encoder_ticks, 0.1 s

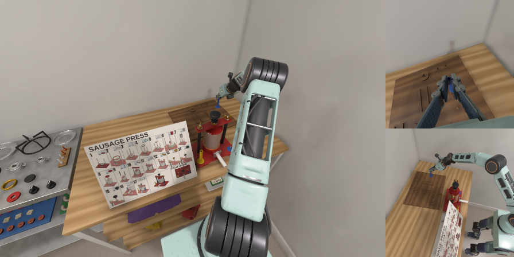R joints 40 53 9 70 37 24 -63, 728 -367 172, 68 -5 -73, -7 -100 1, 11. Torso joints 431. Base. Camera -5 105 711, 67 -25 -70, -36 -93 0
2501,2648,2150,2850,2471,2322,1331,11,431,0,0,2048

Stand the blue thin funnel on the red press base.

2610,2614,2223,2901,2466,2412,1181,8,430,0,0,2048
